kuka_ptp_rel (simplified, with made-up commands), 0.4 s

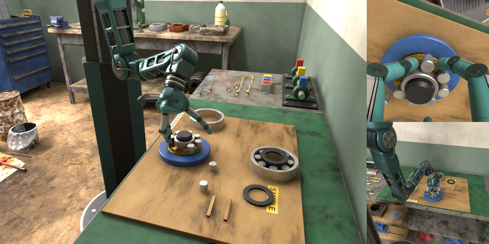R joints -34 6 106 -41 -102 -110, 399 132 67, 0 0 -100, -67 75 0, 92, tips 0 -26 152, 22 13 152, -97 56 135. Torso joints 782. Base. Camera 1130 -70 502, -85 27 -46, 31 95 -1

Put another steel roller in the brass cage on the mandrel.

PTP_REL {A1 -0.02, A2 0.31, A3 1.13, A4 -0.22, A5 -1.09, A6 -0.95}
GRIP(90.3)
SET_thumb({thumb_x 0.0, thumb_y 2.2, thumb_z 0.0})
SET_index({index_x -1.6, index_y -0.8, index_z 0.1})
